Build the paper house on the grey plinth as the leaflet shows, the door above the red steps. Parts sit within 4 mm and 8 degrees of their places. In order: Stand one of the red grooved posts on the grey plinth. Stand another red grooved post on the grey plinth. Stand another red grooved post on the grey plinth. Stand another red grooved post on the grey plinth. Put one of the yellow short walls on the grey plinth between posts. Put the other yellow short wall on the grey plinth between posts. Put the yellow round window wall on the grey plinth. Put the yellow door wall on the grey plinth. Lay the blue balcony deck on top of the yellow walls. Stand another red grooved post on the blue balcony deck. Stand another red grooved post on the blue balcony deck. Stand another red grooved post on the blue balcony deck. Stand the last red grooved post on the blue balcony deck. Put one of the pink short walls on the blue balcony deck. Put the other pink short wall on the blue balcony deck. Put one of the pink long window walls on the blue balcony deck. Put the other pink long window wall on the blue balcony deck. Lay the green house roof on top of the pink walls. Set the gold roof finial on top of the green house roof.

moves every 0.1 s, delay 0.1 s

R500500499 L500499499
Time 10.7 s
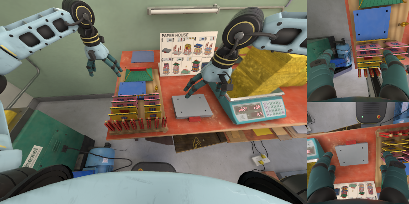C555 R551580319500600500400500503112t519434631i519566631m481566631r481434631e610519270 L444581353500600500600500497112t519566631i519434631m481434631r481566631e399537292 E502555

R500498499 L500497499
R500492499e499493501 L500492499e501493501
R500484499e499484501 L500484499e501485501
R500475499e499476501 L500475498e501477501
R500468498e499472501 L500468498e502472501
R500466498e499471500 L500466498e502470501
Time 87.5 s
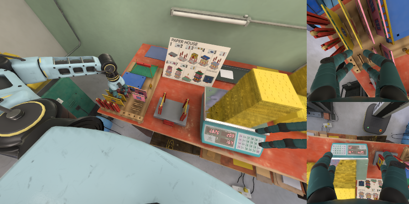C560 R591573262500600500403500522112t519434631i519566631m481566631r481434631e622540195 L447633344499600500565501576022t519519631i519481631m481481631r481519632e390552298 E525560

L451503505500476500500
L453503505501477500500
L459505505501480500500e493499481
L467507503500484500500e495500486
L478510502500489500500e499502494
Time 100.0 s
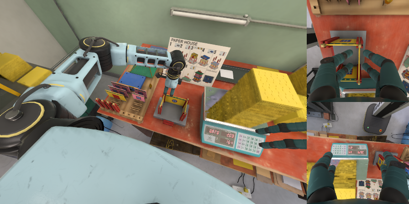C560 R591573261500600500403500522112t519434631i519566631m481566631r481434631e621540195 L521628344499600499533501595022t519519631i519481631m481481631r481519631e447558332 E525560

L429492508
L427494508
L427495508
L427497507e439492476
L427499507e444491473
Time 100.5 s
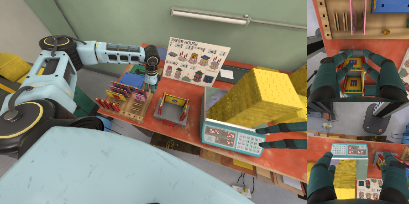C560 R591573261500600500403500522112t519434631i519566631m481566631r481434631e621540194 L493625348500600499533501595022t519519631i519481631m481481631r481519631e421555327 E525560

L427502507
L428504507500500500500
L428507507
L428509507
L428510507
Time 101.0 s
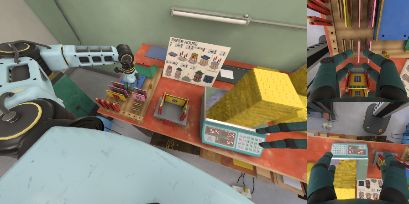C560 R591572261500600500403500522112t519434631i519566631m481566631r481434631e621540195 L465627351501600499533501595022t519519631i519481631m481481631r481519631e401553313 E525560

L430511507
L432512507501499501500
L436512506
L442511506
L450511505
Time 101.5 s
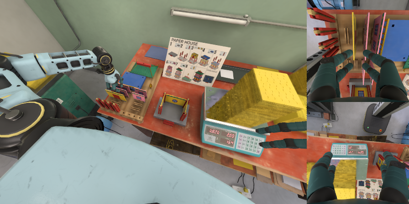C560 R591572262500600500403500522112t519434631i519566631m481566631r481434631e622540195 L439632354501600500532500595022t519519631i519481631m481481631r481519631e391552300 E525560

L459511504
L471512502
L483514501
L492512500
hold
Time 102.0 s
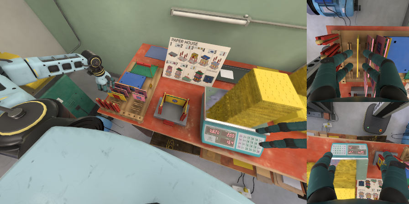C560 R591572262500600500403500522112t519434631i519566631m481566631r481434631e622539195 L428637356500600500532500595022t519519631i519481631m481481631r481519631e389552297 E525560

hold
hold
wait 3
L501500499
L502500499
hold
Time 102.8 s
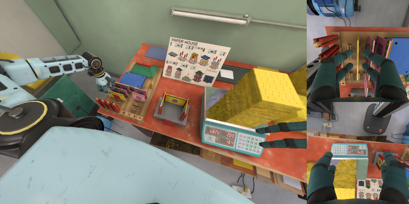C560 R591572262500600500403500522112t519434631i519566631m481566631r481434631e622539195 L427638356500600500532500595022t519519631i519481631m481481631r481519631e389552297 E525560

hold
hold
hold
L501505498t500496500i500505500m500504500r500495500
L501511498
L501515498t500496500i500505500m500504500r500495500
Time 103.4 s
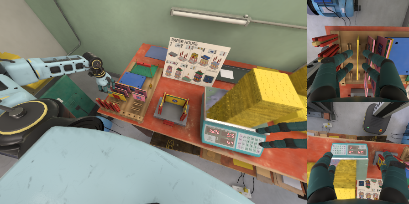C560 R591572262500600500403500522112t519434631i519566631m481566631r481434631e622539195 L428640355500600500532500595016t519516631i519484631m481483631r481516631e389553298 E525560

L501514499500501500500t500496500i500505500m500504500r500495500
L500511499t500496500i500505500m500504500r500495500
L500508499t500496500i500505500m500504500r500495500
L500505499t500496500i500505500m500504500r500495500
Lt500496500i500505500m500504500r500495500
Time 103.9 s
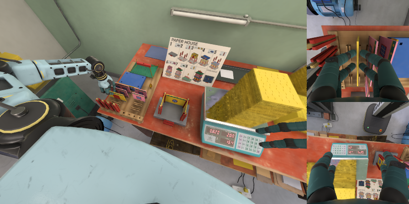C560 R591572262500600500403500522112t519434631i519566631m481566631r481434631e622539195 L428644355500600500533500595004t519511631i519490631m481488631r481509631e391553299 E525560

Lt500496500i500505500m500504500r500497500
Lt500495500i500500499m500504500r500500499
Lt500501500i500500499m500502500r500501499
L500499499t500493496i500514493m500511495r500487494
L500493499t500486492i500526486m500522487r500476487
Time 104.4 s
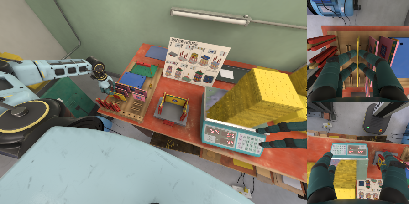C560 R591572262500600500403500522112t519434631i519566631m481566631r481434631e622539195 L428644355500600500533500595001t519508631i519491631m481491631r481508631e391553299 E525560

L500484499t500480488i500532479m500529481r500469480
L501471498t500481489i500531480r500470481
L504461497
L512453494
L523449491
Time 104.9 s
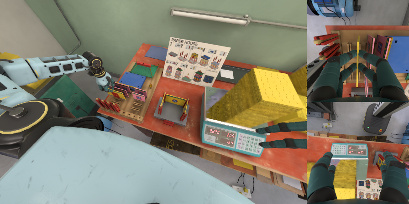C560 R591572262500600500403500522112t519434631i519566631m481566631r481434631e622539195 L429633355500600500533500595000t519507630i519493631m481492630r481506630e389552296 E525560

L537452486
L548459481
L556466478499500500500
L560470476
L562473475
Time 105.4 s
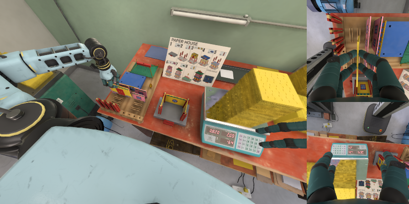C560 R591572262500600500403500522112t519434631i519566631m481566631r481434631e622539195 L445619349500600500532500595000t519507630i519493631m481492630r481506630e389551297 E525560

Re500500499 L563475475499500500500e523497534
L563478475
L563479475499500500500
L564481474
L564483474499500500500
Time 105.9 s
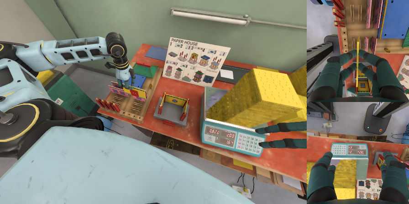C560 R591573262500600500403500522112t519434631i519566631m481566631r481434631e621540195 L473609339499600499532501595000t519507630i519493631m481492630r481506630e401550313 E525560

L565486473e551494539
L565487474e556493537
L566489473499500499500e560493533
L566491473e563493528
Re500501500 L564493474499500499500
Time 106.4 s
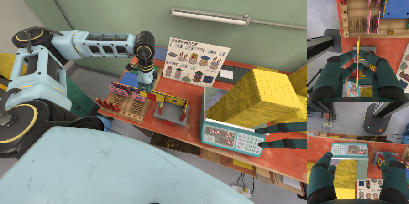C560 R591573261500600500403500522112t519434631i519566631m481566631r481434631e621540195 L496605330498600499532502595000t519507630i519493631m481492630r481506630e418549325 E525560

L562494475e563497518
L556496477e561497512
L550501479499500499500e552503508
L537509484
L525516489
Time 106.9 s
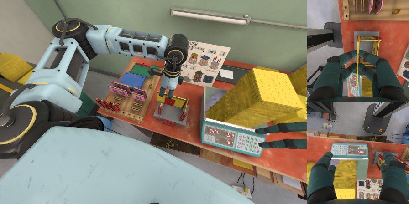C560 R591573261500600500403500522112t519434631i519566631m481566631r481434631e621540195 L520604320498600497532503595000t519507630i519493631m481492630r481506630e445547333 E525560

L513520494
L505519497
L500512499
hold
hold
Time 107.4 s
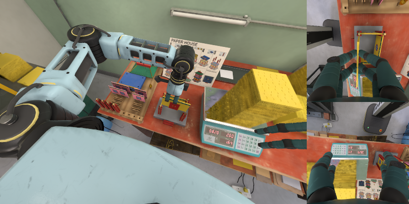C560 R591573261500600500403500522112t519434631i519566631m481566631r481434631e621540194 L524610319498600497532503595000t519507630i519493631m481492630r481506630e449550333 E525560

hold
hold
Lt500482490i500530481m500529481
hold
L498500500
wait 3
L498501500500499500500
L498503500499498500500
L498505500
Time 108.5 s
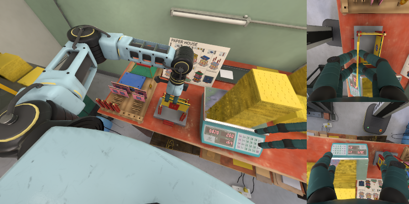C560 R591573261500600500403500522112t519434631i519566631m481566631r481434631e621540194 L523611319499600497532503595000t519507630i519493631m481493630r481506630e449550333 E525560

L499506500
L499506500499499499500
L499506500
L498507500
L498507500500500500500
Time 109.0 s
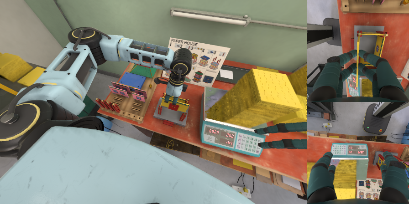C560 R591573261500600500403500522112t519434631i519566631m481566631r481434631e621540194 L523614319499600495530505595000t519507630i519493631m481493630r481506630e448552333 E525560

L499507499
L499507499
L499507499
L499506499
L499505499
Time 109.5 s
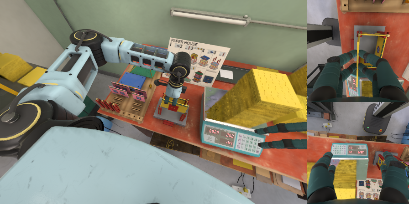C560 R591573261500600500403500522112t519434631i519566631m481566631r481434631e621540194 L523617319499600496530505595000t519507630i519493631m481493630r481506630e449553333 E525560

hold
hold
hold
hold
L498507500
L498516500
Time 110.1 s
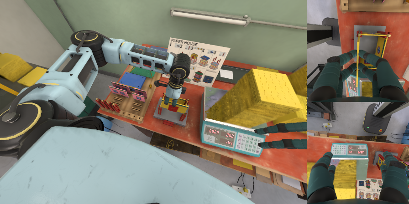C560 R591573261500600500403500522112t519434631i519566631m481566631r481434631e621540194 L523618319499600496530505595000t519507630i519493631m481493630r481506630e449554333 E525560

L498526500
L499533499
L499538499
L499539499
L499535499t500482491i500529482m500529480r500471481
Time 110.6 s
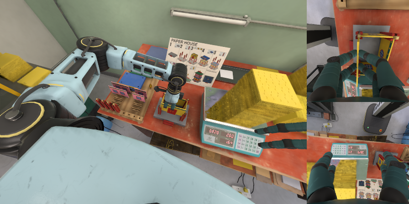C560 R591573261500600500403500522112t519434631i519566631m481566631r481434631e621540194 L523631319499600495530505595000t519507630i519493631m481493630r481506630e450560332 E525560

L498530500
L498523499
L498517499
L499510499
hold
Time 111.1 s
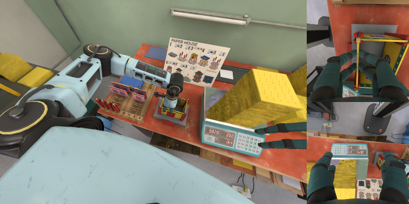C560 R591573261500600500403500522112t519434631i519566631m481566631r481434631e621540194 L523640319499600495530505595000t519507630i519493631m481493630r481506630e451564331 E525560

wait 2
Lt500491496i500516493m500516492r500484492
Lt500500501i500499500m500500501r500501500
Lt500502500i500498500m500498500r500502500
Lt500504500i500496500m500496500r500504500
Lt500511499i500489499m500490499r500511500
Lt500512500i500488499m500488499r500513500
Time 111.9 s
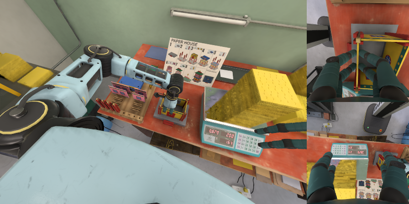C560 R591573261500600500403500522112t519434631i519566631m481566631r481434631e621540195 L523640319499600496530505595005t519510631i519490631m481489631r481510631e451564331 E525560

Lt500508500i500491500m500492500r500509500
Li500496500
L499496499
L499491499
L499485500
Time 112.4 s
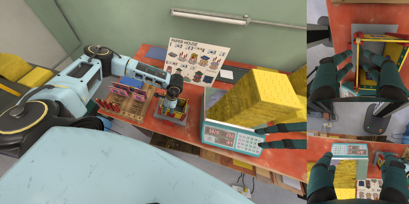C560 R591573261500600500403500522112t519434631i519566631m481566631r481434631e621540195 L523640319499600496530505595024t519520631i519480631m481480631r481520631e451564331 E525560

L499478500e498487503
L499475500
L498475499
L498478499
L499482499
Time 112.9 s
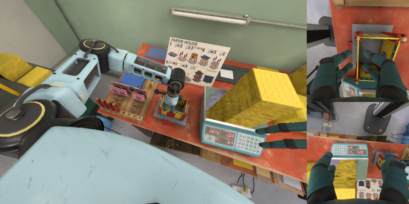C560 R591573261500600500403500522112t519434631i519566631m481566631r481434631e621540195 L523631319499600496530504595024t519520631i519480631m481480631r481520631e450559332 E525560

L499487500
hold
hold
hold
hold
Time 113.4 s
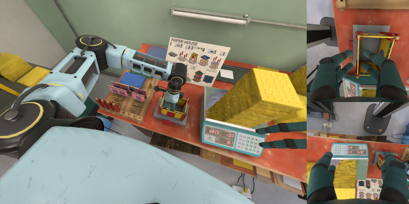C560 R591573261500600500403500522112t519434631i519566631m481566631r481434631e621540195 L523627319499600496530505595024t519520631i519480631m481480631r481520631e449557333 E525560

B501501500
B508505496
B518512490
B525517486
B522515488
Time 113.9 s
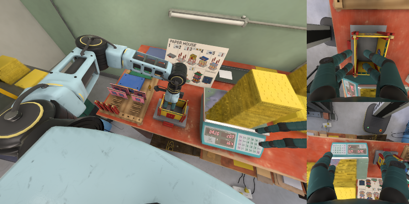C560 R591573262500600500403500522112t519434631i519566631m481566631r481434631e621539197 L523627320499600496530504595024t519520631i519480631m481480631r481520631e449557334 E525560

B511508494
hold
hold
hold
hold
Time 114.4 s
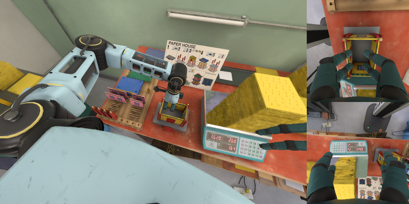C560 R591572261500600500403500522112t519434631i519566631m481566631r481434631e621540195 L523626319499600496530504595024t519520631i519480631m481480631r481520631e449557333 E525560

hold
hold
hold
hold
hold
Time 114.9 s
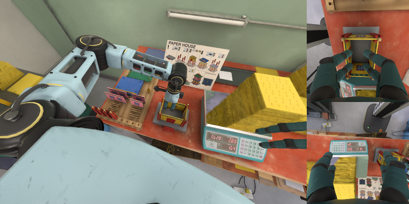C560 R591573261500600500403500522112t519434631i519566631m481566631r481434631e621540194 L523627319499600496530505595024t519520631i519480631m481480631r481520631e449557332 E525560

hold
hold
hold
hold
L493496502
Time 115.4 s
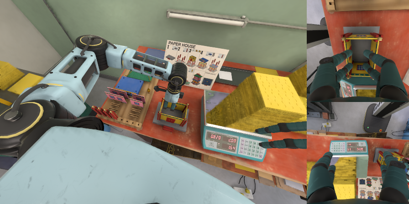C560 R591573261500600500403500522112t519434631i519566631m481566631r481434631e621539194 L523627319499600496530505595024t519520631i519480631m481480631r481520631e449557332 E525560

L487493507499500500500
L476493515497500501500
L465496522495500501500
L454499530494499502500
L446501535493499502500
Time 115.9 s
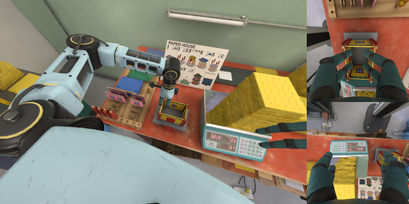C560 R591573261500600500403500522112t519434631i519566631m481566631r481434631e621540195 L516625324498600492530508595024t519520631i519480631m481480631r481520631e443556332 E525560

L440502538492499503500
L438503540492500503500
L437505541492500503500
L437508541492500503500
L437511540492500503500
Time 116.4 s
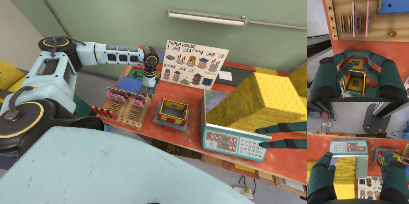C560 R591573261500600500403500522112t519434631i519566631m481566631r481434631e621540195 L490627341495598480529520593024t519520631i519480631m481480631r481520631e423556327 E525560

L438514540492500503500
L438517539492499504500e490502495
L439520539492499504500e497504498
L440521538492500504500e503505501
L443522537493500503500
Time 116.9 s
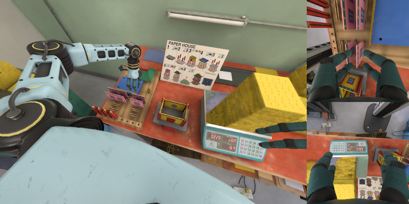C560 R591573261500600500403500522112t519434631i519566631m481566631r481434631e621540194 L466634357491594468527533590024t519520631i519480631m481480631r481520631e418558325 E525560

L448523534494500503500
L455523529495500503500
L466526522497500502500
L477527514
L488526507500500501500
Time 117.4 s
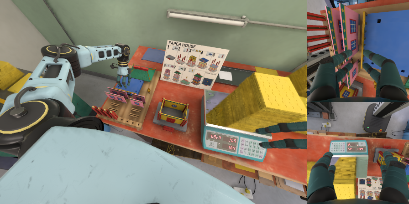C560 R591572261500600500403500522112t519434631i519566631m481566631r481434631e621540194 L450642368489591461526541588024t519520631i519480631m481480631r481520631e422561326 E525560

L495522503
hold
L500507499
hold
hold
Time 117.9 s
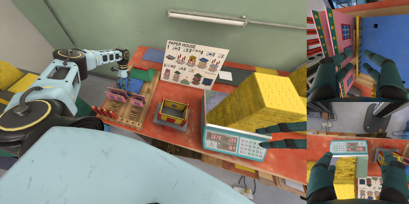C560 R591572261500600500403500522112t519434631i519566631m481566631r481434631e621540194 L448649369489591461526541588024t519520631i519480631m481480631r481520631e426566327 E525560

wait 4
L501499499
hold
hold
L499508495
L497517491
L496520490
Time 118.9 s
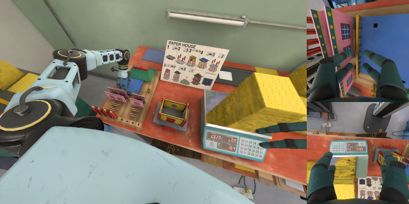C560 R591572261500600500403500522112t519434631i519566631m481566631r481434631e621539194 L448650369489591461526540588024t519520631i519480631m481480631r481520631e426566327 E525560

L496517491
L498510495
hold
hold
hold
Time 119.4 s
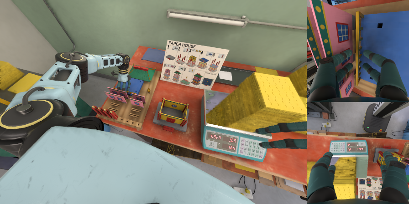C560 R591572261500600500403500522112t519434631i519566631m481566631r481434631e621539194 L447656366489591461526541588024t519520631i519480631m481480631r481520631e426568326 E525560

hold
Lt500496500i500505500m500504500r500496500
hold
Lm500504500
Lt500496500i500505500m500504500r500496500
Lt500496500i500505500m500504500r500496500
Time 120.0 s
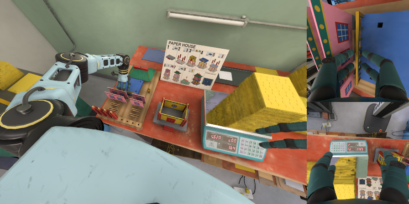C560 R591572261500600500403500522112t519434631i519566631m481566631r481434631e621539194 L447656366489591461526541588016t519516631i519484631m481483631r481516631e426568326 E525560

Lm500504500r500496500
Lt500496500i500505500m500504500r500496500
Lt500496500i500505500m500504500r500496500
Lt500496500i500499500m500504500r500496500
Lt500501500m500504500r500496500
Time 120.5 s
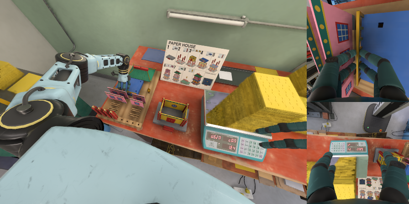C560 R591572261500600500403500522112t519434631i519566631m481566631r481434631e621539194 L447656366489591461526540588006t519510631i519488631m481489631r481510631e426568326 E525560

Lt500496499i500508497m500506498r500494498
Lt500486493i500524488m500521488r500480489
Lt500478487i500535477m500533477r500468478
Lt500476485i500537474m500536474r500465474
hold
Lt500479488i500537473r500468477
Lm500536474
hold
